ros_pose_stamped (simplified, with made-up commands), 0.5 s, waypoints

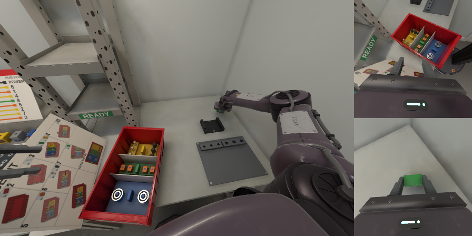R 626 -627 40, 48 -43 -76, -66 -75 1, 49. L 424 258 335, 22 -60 -77, -97 -7 -22, 50. Base. Head -24 45. Camera 131 -35 645, 64 -29 -71, -41 -91 0
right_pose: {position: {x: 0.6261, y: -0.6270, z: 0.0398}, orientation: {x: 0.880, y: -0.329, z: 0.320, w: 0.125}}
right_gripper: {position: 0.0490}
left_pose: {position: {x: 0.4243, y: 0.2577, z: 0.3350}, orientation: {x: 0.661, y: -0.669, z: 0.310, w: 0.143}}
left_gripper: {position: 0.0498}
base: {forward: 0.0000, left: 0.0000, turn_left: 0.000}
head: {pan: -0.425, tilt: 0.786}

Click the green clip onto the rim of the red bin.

right_pose: {position: {x: 0.5940, y: -0.5334, z: 0.0859}, orientation: {x: 0.881, y: -0.325, z: 0.321, w: 0.122}}
right_gripper: {position: 0.0392}
left_pose: {position: {x: 0.4226, y: 0.2581, z: 0.3355}, orientation: {x: 0.660, y: -0.668, z: 0.311, w: 0.143}}
base: {forward: 0.0002, left: 0.0004, turn_left: 0.000}
head: {pan: -0.422, tilt: 0.786}
